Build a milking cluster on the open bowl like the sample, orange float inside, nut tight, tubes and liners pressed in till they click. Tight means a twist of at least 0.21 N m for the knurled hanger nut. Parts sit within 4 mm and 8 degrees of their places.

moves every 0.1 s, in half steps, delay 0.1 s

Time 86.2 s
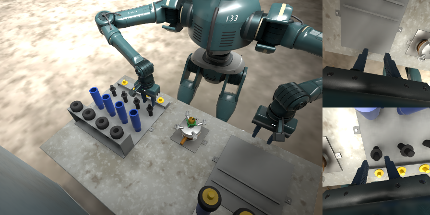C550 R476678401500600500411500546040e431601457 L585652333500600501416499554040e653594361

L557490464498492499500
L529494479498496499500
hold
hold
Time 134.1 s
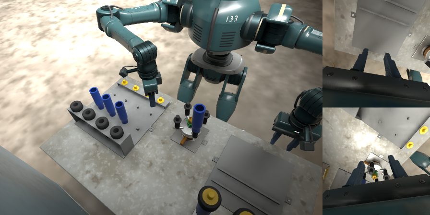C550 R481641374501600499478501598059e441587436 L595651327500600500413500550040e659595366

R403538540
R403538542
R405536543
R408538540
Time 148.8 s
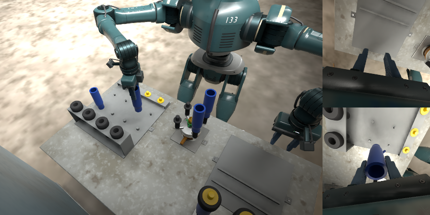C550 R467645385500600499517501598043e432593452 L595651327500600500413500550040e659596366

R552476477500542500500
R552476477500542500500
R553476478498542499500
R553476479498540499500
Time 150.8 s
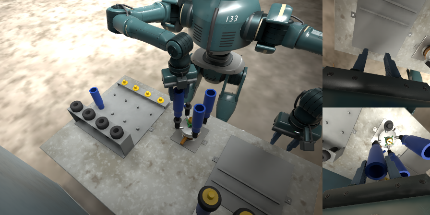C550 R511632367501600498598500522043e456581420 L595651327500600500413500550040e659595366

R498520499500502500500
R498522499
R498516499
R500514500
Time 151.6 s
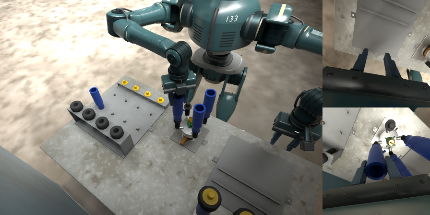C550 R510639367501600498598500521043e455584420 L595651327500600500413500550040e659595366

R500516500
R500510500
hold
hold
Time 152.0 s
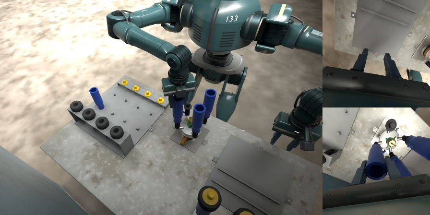C550 R510642367501600498598500521043e455586420 L595651327500600500413500550040e659595366

R500502500500500500510
hold
hold
hold
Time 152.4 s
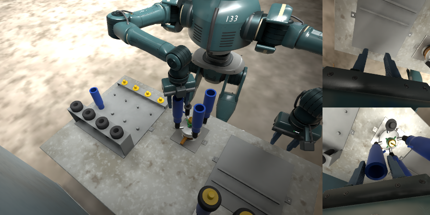C550 R510642367501600498598500521053e455586420 L595651327500600500413500550040e659595366

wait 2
R500474500
R500446500
R497430501500498500500
R492434503
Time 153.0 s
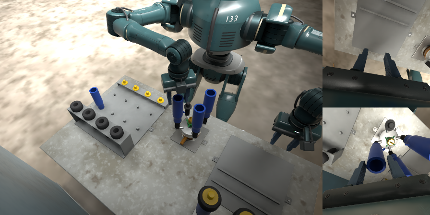C550 R510635367501600498598500521053e455584420 L595651327500600500413500550040e659595366

R474450512500492500500
R453472523500484500503
R429496535502476501500
R412514541502470501500
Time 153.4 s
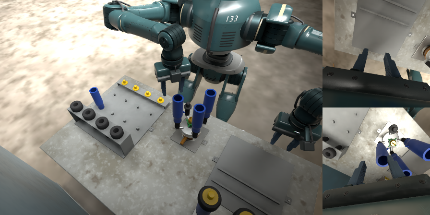C550 R503626370501600498596500529053e452580424 L595651327500600500413500550040e659595366

R404526545502468501500
R403530547500468500504
R406532546500468500500
R406532546502468501500e457524580
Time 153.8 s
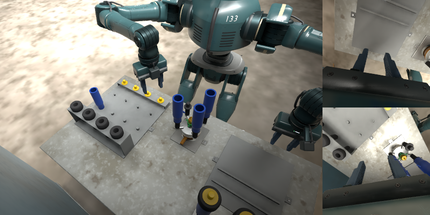C550 R483631379501600498587500550057e440585438 L595651327500600500413500550040e659595366

R404530545502468501500e466516577
R403530547502468501500
R406530546500468500503
R406530546500468500500
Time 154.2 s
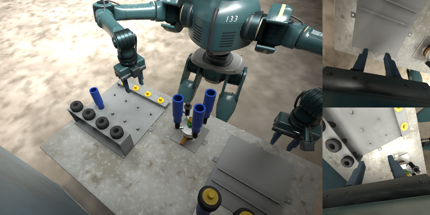C550 R463638388501600499573500568060e432589455 L595651327500600500413500550040e659596366

R406530546502468501500
R406530546502468501500
R404530545500468500500
R404532545500468500500
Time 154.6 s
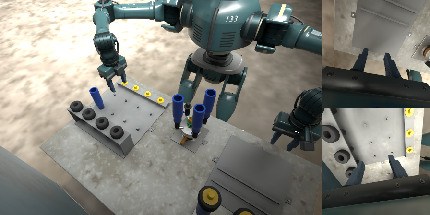C550 R443644397501600500555500583060e429594470 L595651327500600500413500550040e659596366

R406530546499468502503
R408530546501468503500
R406530546502468501500
R409532542500468500500
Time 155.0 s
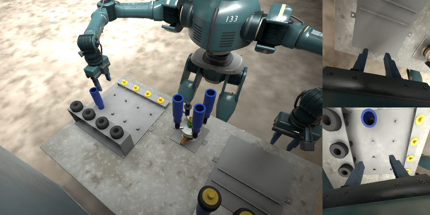C550 R424650406500600500535500594063e428598481 L595651327500600500413500550040e659596366

R417536539500472500500e504504523
R429540535500476500500e501504515
R450542524502482501500e498506506
R471540515499488502500e499508502
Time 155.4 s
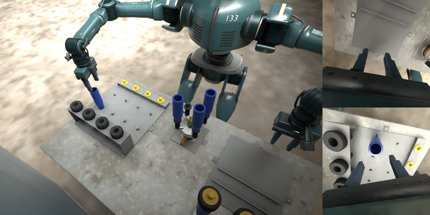C550 R407658414501600500517500599063e429599486 L595651327500600500413500550040e659595366

R487526506499494502500
hold
R500502500
hold
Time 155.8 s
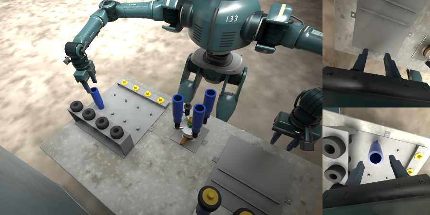C550 R404663415500600500513500599063e429600486 L595651327500600500413500550040e659595366

R500502500
R500516500
R498534499500500500494
R498546499
R500546500500500500495
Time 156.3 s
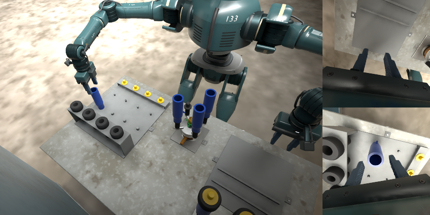C550 R404666415500600500513500599057e429601486 L595651327500600500413500550040e659595366

R500544500
R500540500
R500526500
hold
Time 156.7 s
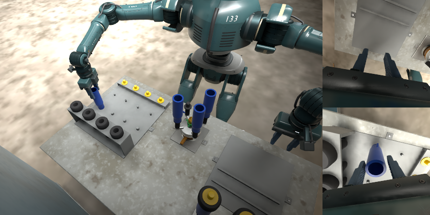C550 R404675415500600500513500599052e429603485 L595651327500600500413500550040e659595366

hold
R500500500500500500485
hold
hold
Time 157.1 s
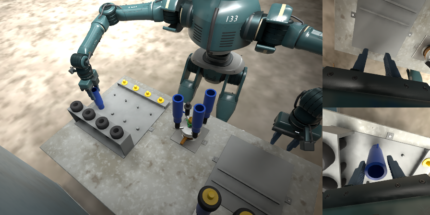C550 R404677415500600500513500599049e429604484 L595651327500600500413500550040e659595366

hold
hold
hold
R500476500
R505454498500498500500
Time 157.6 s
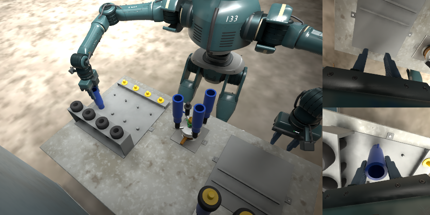C550 R404677415500600500513500599043e429604484 L595651327500600500413500550040e659595366

R519440494500490500500
R538440489500480500500
R552448486501470498500
R562460483501464498500
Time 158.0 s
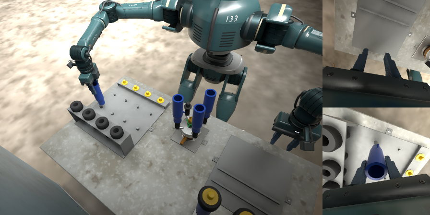C550 R409665414500600500504500600043e429601486 L595651327500600500413500550040e659595366

R565468482500462500500
R567474481500460500500
R567476482501460498500
R567476481501462498500e499488485 Le498500499
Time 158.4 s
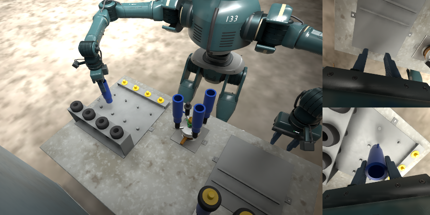C550 R423658410500600500476500597043e429600486 L595651327500600500413500550040e659595366

R567478481500462500500
R569478481500462500500
R567478482501462498500
R567476482501462498500
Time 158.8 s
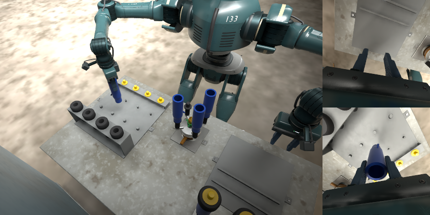C550 R437654407499600500450500587043e428598482 L595651327500600500413500550040e659595366

R567476481500462500500
R567476481498462499500
R567478482501462498500
R567478482501462498500
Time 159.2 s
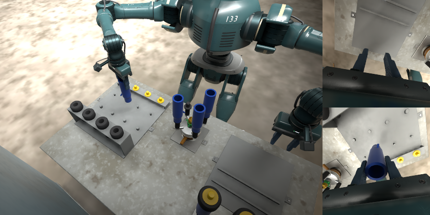C550 R451649403500600500428500570043e428597476 L595651327500600500413500550040e659595366

R567478481500462500500e504480456
R567476481500462500500e504482455
R567476482500462500500e508484450
R567478482501462498500
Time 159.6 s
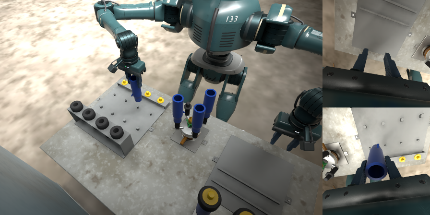C550 R465644400499600500412499548043e429594467 L595651327500600500413500550040e659596366

R567478481499460497500
R567476481499460497500
R567478482500462500500
R567478482500462500500
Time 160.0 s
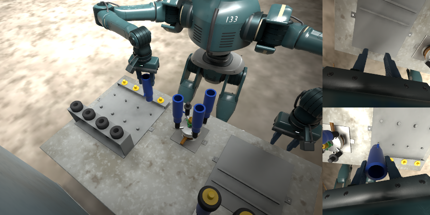C550 R479640396500600500402500521043e431591456 L595651327500600500413500550040e659596366

R569476481500462500500
R567476481500462500500
R567476481500462500500
R567478482501462498500e531480446
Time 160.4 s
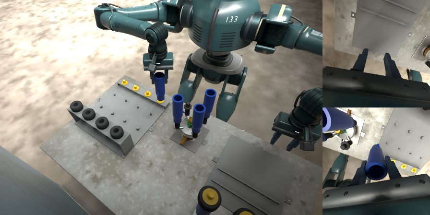C550 R494635393499600500400499493043e436589443 L595651327500600500413500550040e659596366

R567478482499462497500
R567478482498462499500
R567478481500462500500
R567480481500462500500
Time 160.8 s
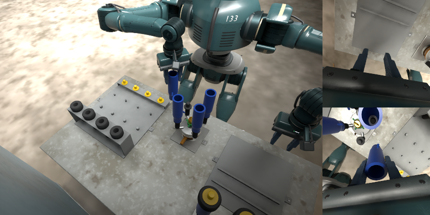C550 R508631389500600500406500466043e444585432 L595651327500600500413500550040e659595366

R565488482501464498500
R559498486500466500500
R545512489500474500500
R526520493498484499500
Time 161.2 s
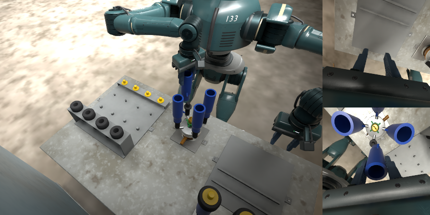C550 R521629386500600500418500443043e453584422 L595651327500600500413500550040e659595366

R511518498
R503508499
hold
hold
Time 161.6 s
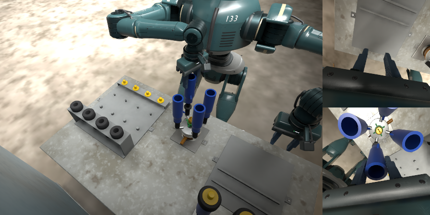C550 R523632385500600500420500440043e456585419 L595651327500600500413500550040e659595366

R499510502
R499520504
R499522504
R499516502
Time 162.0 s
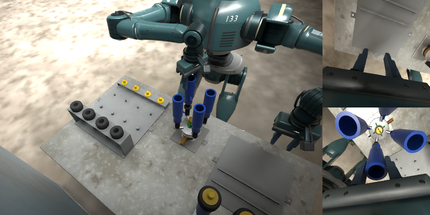C550 R523634386500600500420500440043e455587419 L595651327500600500413500550040e659595366

R500514500e500502500
R500516500e500502500
R500518500e500504500
R500518500
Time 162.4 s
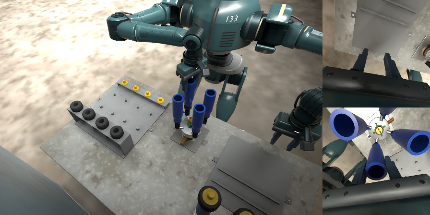C550 R523638386500600500420500440043e455588419 L595651327500600500413500550040e659595366

R500518500
R500518500
R500512500
hold
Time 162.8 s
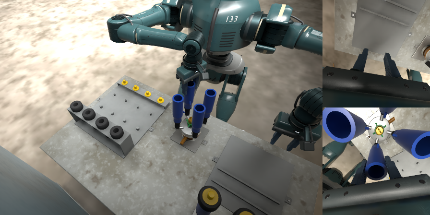C550 R523642386500600500420500440043e455590419 L595651327500600500413500550040e659596366

hold
R500500500500500500510
hold
hold
hold
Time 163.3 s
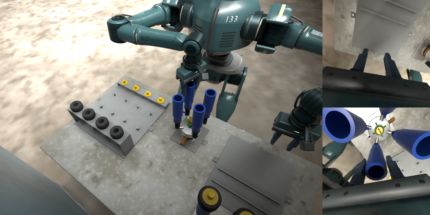C550 R523642386500600500420500440053e455590419 L595651327500600500413500550040e659596366

hold
hold
R500472500
R500444500
R496428499
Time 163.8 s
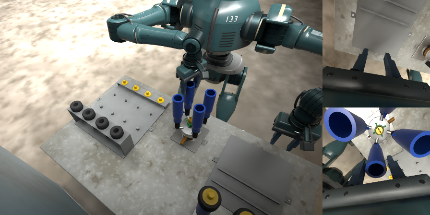C550 R523638386500600500420500440053e455589419 L595651327500600500413500550040e659596366

R489428496500504500503
R467446485500512500500
R444470479500522500503
R420496469500530500500
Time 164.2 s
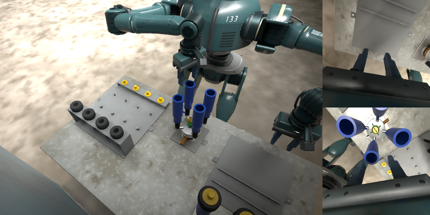C550 R518626384500600500417500444059e454583421 L595651327500600500413500550040e659596366

R405512464500536500503
R397526461502540501500
R396532458502540501503e471514532
R398538459500540500500
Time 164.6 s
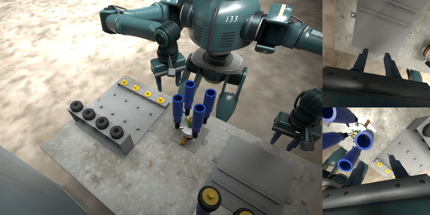C550 R499628376500600500405500468065e447585428 L595651327500600500413500550040e659596366

R399540462499538502503
R403548463499538502500
R405552462499536502503
R407554463500536500500
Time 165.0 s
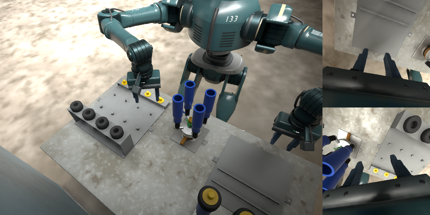C550 R478637368500600500400500495071e442589433 L595651327500600500413500550040e659595366

R405554464500536500503
R405554464499536502500
R409556463499536502500
R418558467499532502500
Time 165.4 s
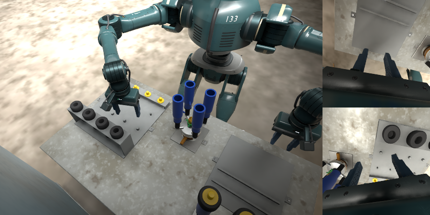C550 R458649360500600501402500521074e442595433 L595651327500600500413500550040e659596366

R430558471499528502500
R452556480499518502500
R473550487500510500503
R489532494
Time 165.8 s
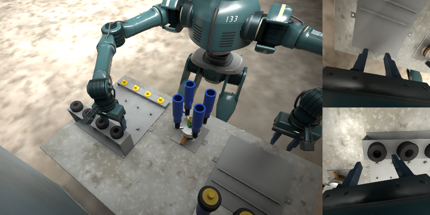C550 R445660354500600501407500538074e444601430 L595651327500600500413500550040e659595366

hold
R501498498497500501500
hold
hold
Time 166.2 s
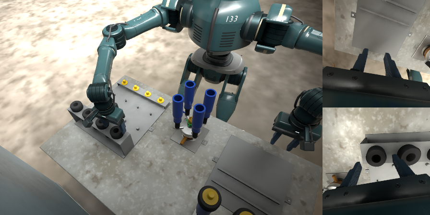C550 R445663354500600500408500539077e445603429 L595651327500600500413500550040e659595366

hold
R500512500500500500497
R500526500500500500493
R500534500
R500532500500500500495
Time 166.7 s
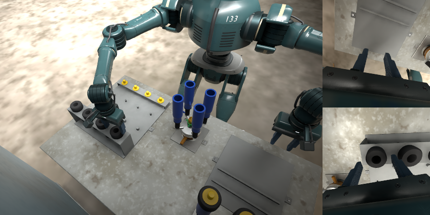C550 R445665354500600500408500539070e445604429 L595651327500600500413500550040e659595366

R500532500
R500528500
R500518500
hold
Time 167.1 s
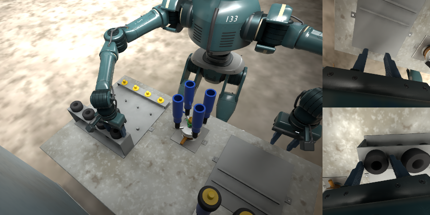C550 R445672354500600500408500539065e445607428 L595651327500600500413500550040e659595366

hold
R500500500500500500472
hold
hold
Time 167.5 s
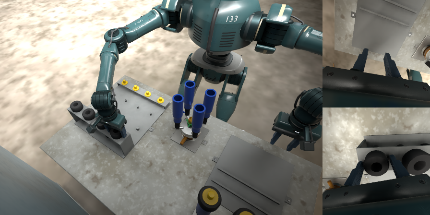C550 R445673354500600500408500539060e445607428 L595651327500600500413500550040e659595366

hold
hold
hold
hold
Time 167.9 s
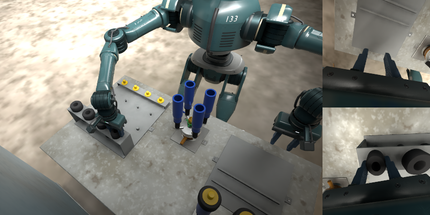C550 R445673354500600500408500539040e445607428 L595651327500600500413500550040e659595366

R500474500
R501446498
R501416498
R500406500
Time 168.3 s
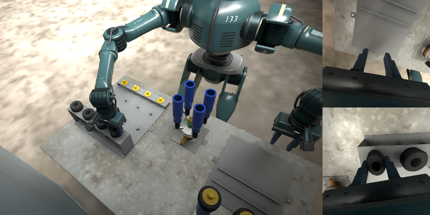C550 R445668354500600500408500539039e445605429 L595651327500600500413500550040e659595366

R500400500
R502402501
R515406499
R535412498
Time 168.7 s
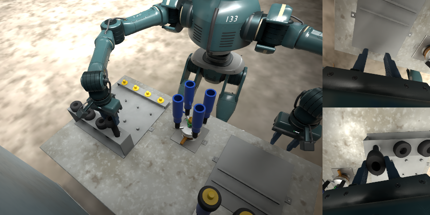C550 R445648354500600500408500539039e444596429 L595651327500600500413500550040e659595366

R558424499
R577432499e514460490
R588436499
R592436501
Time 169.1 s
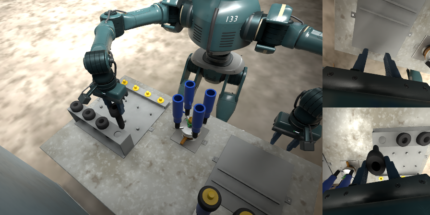C550 R456631354500600500408500539039e447588428 L595651327500600500413500550040e659596366

R594438499
R594440499
R592440499
R592440499e544446480
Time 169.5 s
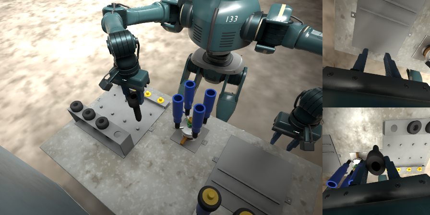C550 R475618354500600500408500539039e452581424 L595651327500600500413500550040e659596366

R594440501
R596442500
R598446501e556454483
R599452499e561452485
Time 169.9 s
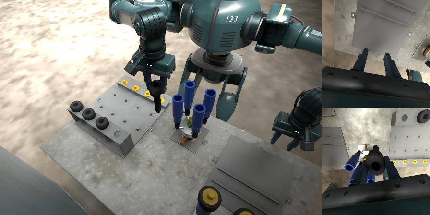C550 R495606355500600500408500539039e462571419 L595651327500600500413500550040e659596366

R603458500e565462480
R605468499e569476477
R597482498
R585496500
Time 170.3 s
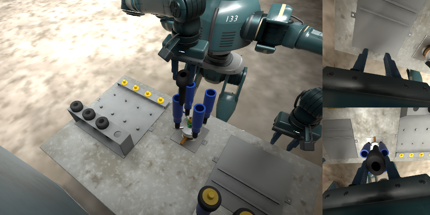C550 R516598355500600501408500539039e476563415 L595651327500600500413500550040e659595366

R558514500
R532526499
R511522500
hold
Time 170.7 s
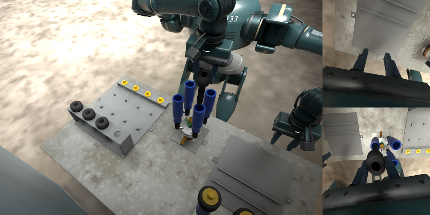C550 R529600355500600501408500539039e483563412 L595651327500600500413500550040e659595366

hold
hold
R500512500
R500524500
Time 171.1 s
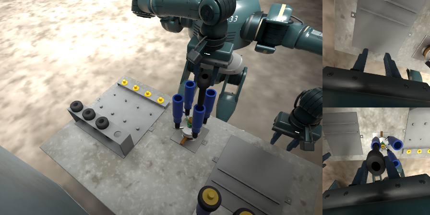C550 R529601355500600500408500539039e483564412 L595651327500600500413500550040e659595366

R500528500
R498526499
R500536500
R500548500
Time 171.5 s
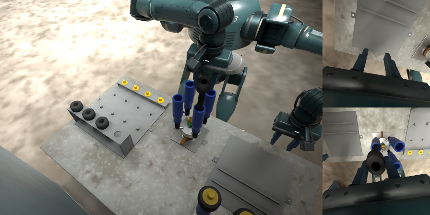C550 R529607355500600501408500539039e481566411 L595651327500600500413500550040e659595366

R500558500
R500558500
R500560500
R500558500
